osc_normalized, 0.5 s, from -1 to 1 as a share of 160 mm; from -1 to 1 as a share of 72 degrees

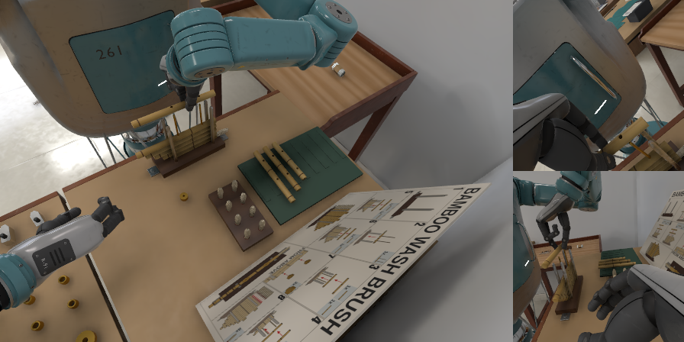R 375 -204 133, -71 27 -65, 35 94 0, 28, tips 15 26 124, 24 68 126, 6 68 125. L 274 37 171, -4 0 -100, 100 2 -3, 1, tips 15 -35 125, 16 -58 125, 7 -45 63. Base. Camera 678 -138 586, -39 39 -84, 60 79 9

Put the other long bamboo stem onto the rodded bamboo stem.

[0.000, 0.000, 0.000, 0.000, 0.000, 0.000, 0.43, 0.000, 0.000, 0.000, 0.000, 0.000, 0.000, 0.000, 0.000, 0.000, -0.001, 0.003, -0.089, -0.012, 0.017, 0.023, 0.99, 0.000, 0.000, 0.000, 0.000, 0.000, 0.000, 0.000, 0.000, 0.000, 0.000, 0.000, 0.000]
